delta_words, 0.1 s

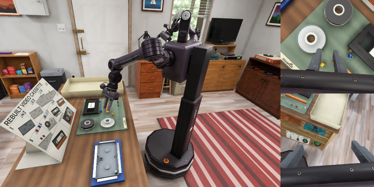R 161 255 1304, -69 71 -17, -50 -29 81, 110. L -195 552 753, -26 91 -31, -77 0 63, 26. Base. Camera 642, 2 50 86, 100 -4 0

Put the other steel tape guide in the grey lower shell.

R right 0 L right 15 down 5 away 50 ccw 8 B500500500
